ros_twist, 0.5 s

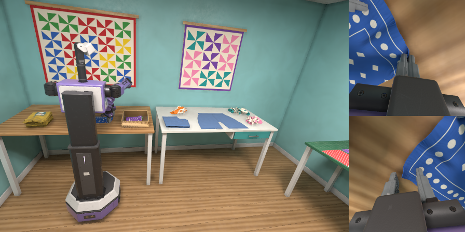R 495 -138 22, 0 -1 -100, -68 73 -1, 37. L 359 -129 16, 18 1 -98, -70 -70 -13, 2. Base. Camera -1443 -433 881, 89 -22 -39, -20 -98 9

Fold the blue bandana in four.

right_twist: {linear: {x: -0.001, y: 0.001, z: -0.009}, angular: {x: 0.03, y: 0.02, z: 0.00}}
right_gripper: {position: 0.037}
left_twist: {linear: {x: 0.000, y: 0.000, z: 0.000}, angular: {x: 0.00, y: 0.00, z: 0.00}}
left_gripper: {position: 0.000}
cmd_vel: {linear: {x: 0.000, y: 0.000}, angular: {z: 0.000}}
